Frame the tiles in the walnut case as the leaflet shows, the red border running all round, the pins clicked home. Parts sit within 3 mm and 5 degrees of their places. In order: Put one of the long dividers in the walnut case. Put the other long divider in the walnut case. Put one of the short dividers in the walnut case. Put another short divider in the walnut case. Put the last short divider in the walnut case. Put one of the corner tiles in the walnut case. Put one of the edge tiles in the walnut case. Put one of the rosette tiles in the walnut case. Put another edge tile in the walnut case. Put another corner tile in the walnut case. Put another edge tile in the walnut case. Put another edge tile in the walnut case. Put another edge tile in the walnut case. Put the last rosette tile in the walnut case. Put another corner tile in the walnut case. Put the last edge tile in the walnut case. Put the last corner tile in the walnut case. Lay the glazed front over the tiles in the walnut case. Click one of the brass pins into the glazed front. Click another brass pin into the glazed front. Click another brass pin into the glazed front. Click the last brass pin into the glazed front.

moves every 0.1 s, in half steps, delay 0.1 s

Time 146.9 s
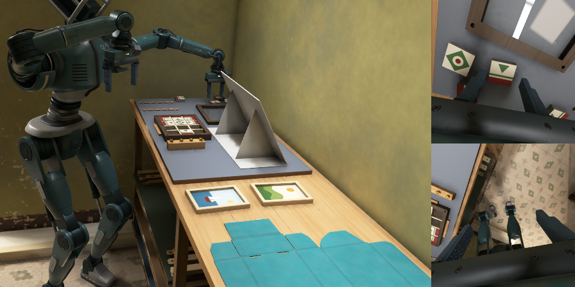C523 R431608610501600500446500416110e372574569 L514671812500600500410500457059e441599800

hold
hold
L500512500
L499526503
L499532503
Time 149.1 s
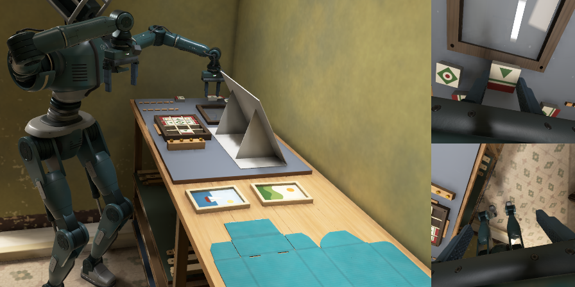C523 R431608610501600500446500416110e372574569 L508668797501600501402501481047e433595803

L456500397499550503500
L462500397498550501500
L466500395500550500500
L470500396500548500500
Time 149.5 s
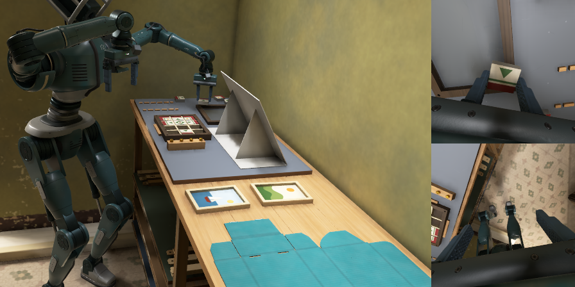C523 R431608610501600500446500416110e372574569 L499667775501600501402501519047e432593803

L476502392498548501500e532524489
L479502391499550503500
L488500390500550500500
L494500392500548500500
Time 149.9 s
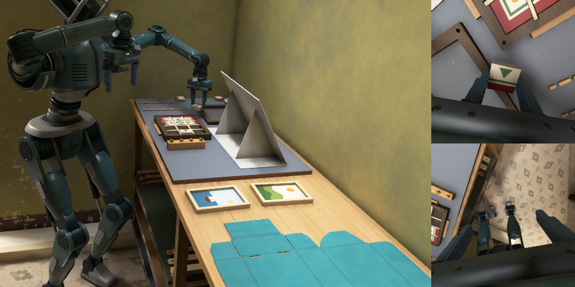C523 R431608610501600500446500416110e372574569 L494668754501600500413500549047e438597802

L498500389500550500500
L500500389500550500500
L502500390498548501500
L503502394498546501500
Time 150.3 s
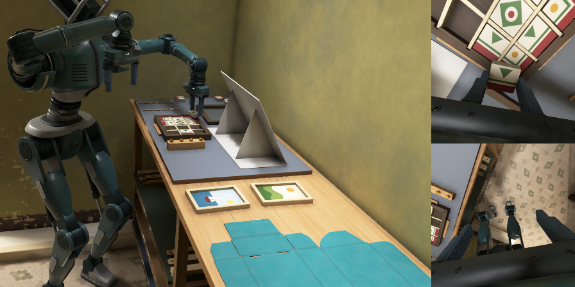C523 R432608610501600500446500416110e372574569 L493668727501600500440500580047e456608790

L503502406498542501500
L502502423500534500500
L502506449500524500500
L501508470500514500500
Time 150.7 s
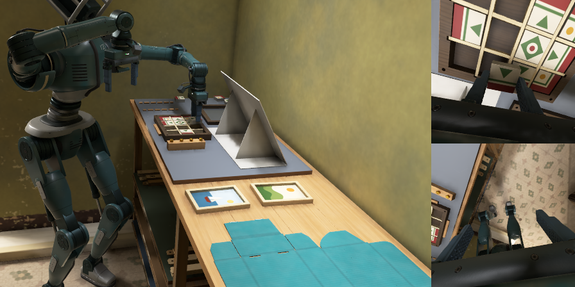C523 R432608610501600500446500416110e372574569 L493668708500600500466500594047e467615778

L500506487
hold
hold
hold
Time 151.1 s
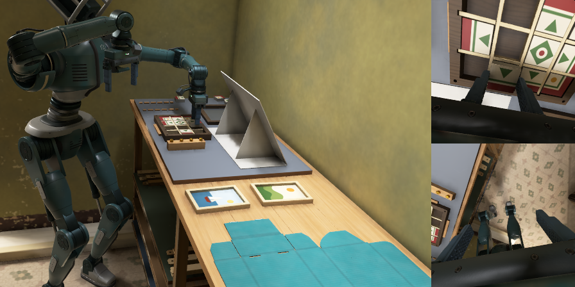C523 R431608610501600500446500416110e372574569 L493670706500600500469500595047e467616776

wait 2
L503498501
L505500503
L503504501
L500510500
L500512500
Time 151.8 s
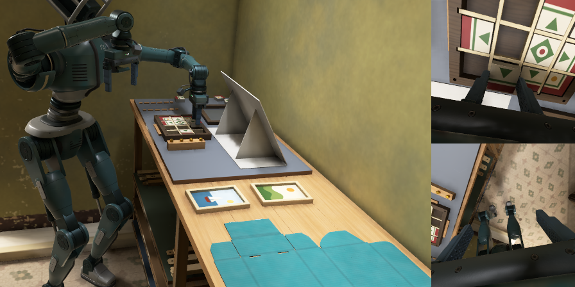C523 R431608610501600500446500416110e372574569 L494670706500600500469500595047e467616776

L500510500
L500510500
L500512500
L500512500
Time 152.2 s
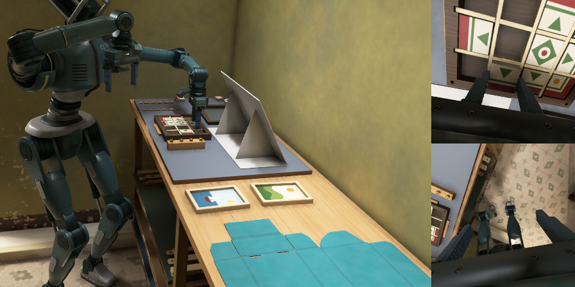C523 R431608610501600500446500416110e372574569 L494672706500600500469500595047e467616776

L500508500
L500504500
hold
hold
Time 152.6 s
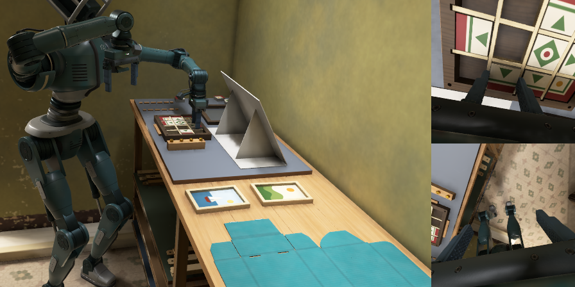C523 R431608610501600500446500416110e372574569 L494674706500600500469500595047e467617776

L500500500500500500512
hold
hold
hold
hold
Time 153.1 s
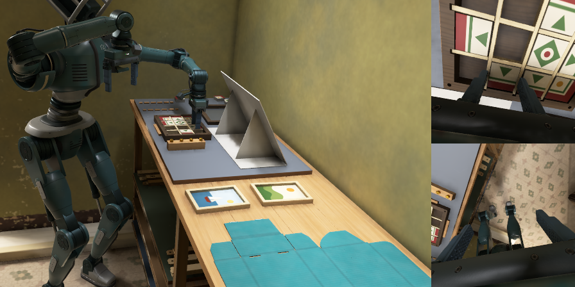C523 R431608610501600500446500416110e372574569 L494674706500600500469500595059e467617776

hold
L500498500
L497490505500496500500
L495480516500488500500
L490482545499466503500
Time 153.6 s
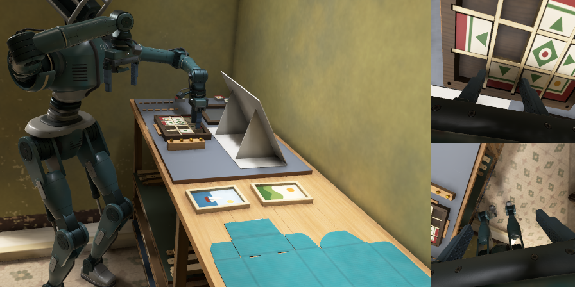C523 R432608610501600500446500416110e372574569 L493672707500600500465500594059e466616778

L483490577497444503500
L489496596497430503500
L502498604496424506500
L518500601494424506500
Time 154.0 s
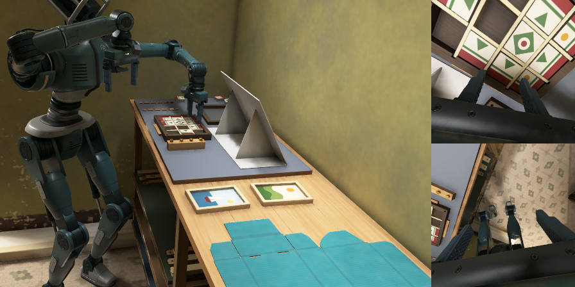C523 R431608610501600500446501416110e372574569 L492671727498600497425501567059e454607792

L528502600493422504500
L535502600493422504500
L539500601494422502500e457476524
L545500599494424500500
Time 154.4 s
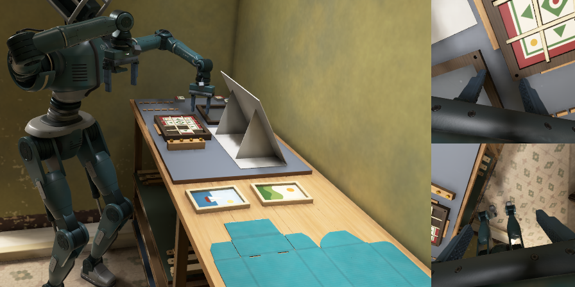C523 R431608610501600500446501416110e372574569 L499671749499600490401500514059e442599799

L547500598494424500500
L547500600494424500500
L549500598495424497500
L549500600494422496500
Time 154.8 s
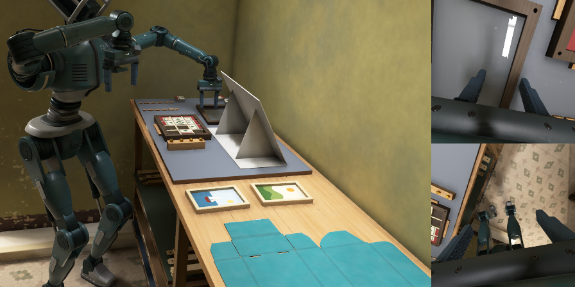C523 R431608610501600500446501416110e372574569 L508671768505599487407500464059e438597801

L549500600494422496500
L551500599496424495500
L551500599496424495500
L551500599498424494500
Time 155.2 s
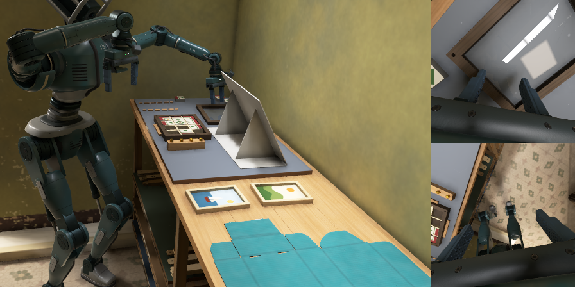C523 R431608610501600500446501416110e372574569 L521671792517598490448500414059e439596801

L552500601498422494500
L548500596500426494500
L544500589500432494500
L535498569503448495500
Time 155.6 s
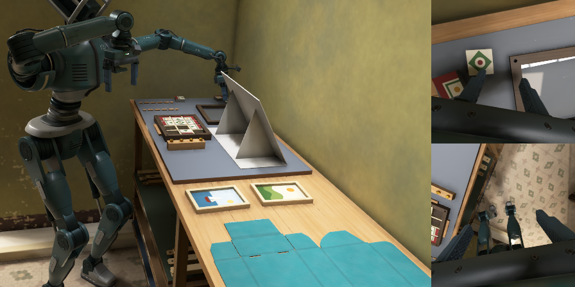C523 R431608610501600500446501416110e372574569 L531671813524597500501500400059e446601798

L524496543503468497500
L514496518501484497500
L506498506
hold
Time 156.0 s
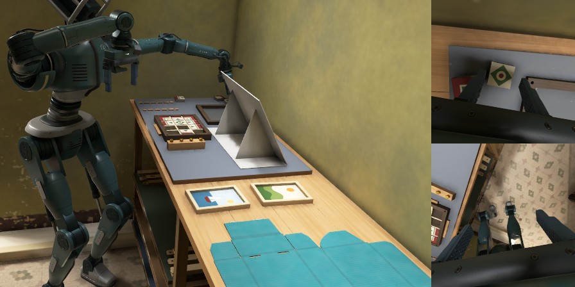C523 R431608610501600500446500416110e372574569 L534670819526596505517500402059e449604795

hold
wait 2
L498516501
L496532501
L498536501
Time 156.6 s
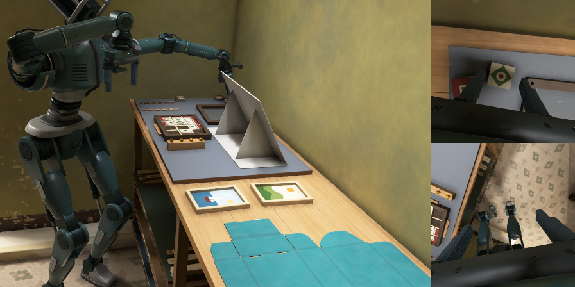C523 R431608610501600500446500416110e372574569 L534671819526596505517500401059e449604795

L502528499
L500516500
L500506500
hold
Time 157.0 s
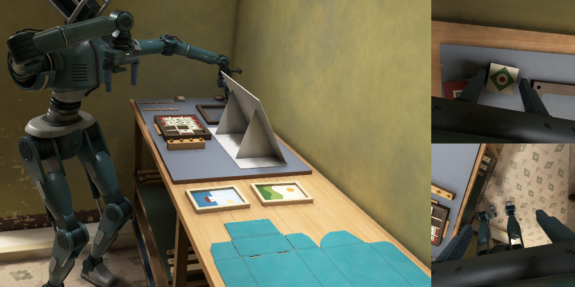C523 R432608610501600500446500416110e372574569 L534677819526597505517500401059e450605795

hold
L500500500500500500460
L499500498500500500460
L500500500500500500460
L500500500500500500460
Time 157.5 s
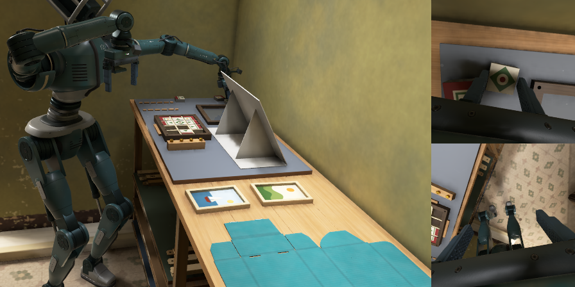C523 R431608610501600500446500416110e372574569 L534677819526596505517500401047e450605795

L500500500500500500490
L500500500500500500490
L500492500500500500490
L501478497
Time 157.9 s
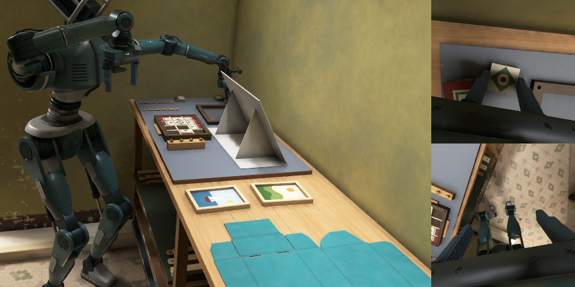C523 R431608610501600500446500416110e372574569 L534677819526596505517500401047e450605795

L494460483
L481450460
L468456435502498499500e453466530
L460476414500496500500e449470525
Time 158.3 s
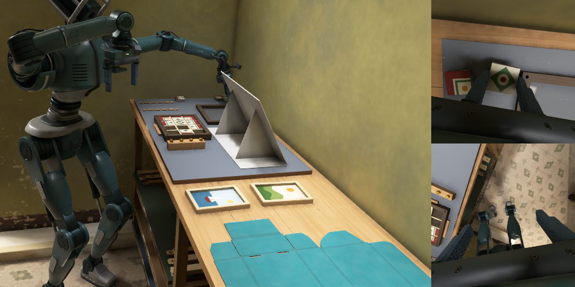C523 R431608610501600500446500416110e372574569 L530668811526596506517501402047e443599799

L455492401500496500500e458476520
L455500399e468478512
L456500397498498501500
L453502400499496503500
